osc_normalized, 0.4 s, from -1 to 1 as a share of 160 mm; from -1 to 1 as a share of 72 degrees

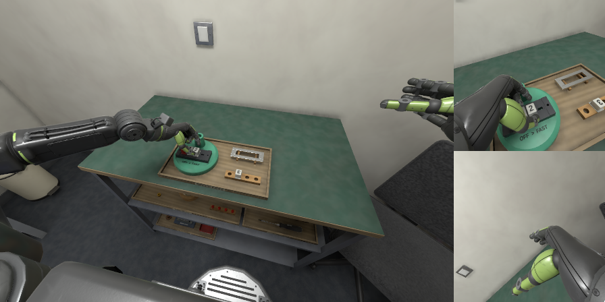R 458 -258 356, 67 72 -19, 73 -68 3, 96, tips 15 -12 123, 21 106 124, 4 106 125, -13 107 122, -28 104 102. L 481 210 89, -1 -48 -87, -100 8 -4, 20, tips 15 -23 124, 16 -71 125, 6 -44 74, -10 -40 65, -21 -39 59. Base. Camera 99 16 514, 67 14 -73, 20 -98 0

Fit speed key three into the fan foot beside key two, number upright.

[0.000, 0.000, 0.000, 0.000, 0.000, 0.000, -1.00, 0.000, 0.000, 0.000, 0.000, 0.000, 0.000, 0.000, 0.000, 0.000, 0.000, 0.000, 0.000, 0.000, 0.000, 0.000, -0.056, -0.201, 0.074, 0.093, -0.113, -0.392, 0.59, 0.000, 0.000, 0.000, -0.006, 0.002, 0.000, 0.000, 0.000, 0.000, 0.000, 0.000, 0.006, 0.000, 0.000, 0.000, 0.000, 0.000, 0.000]
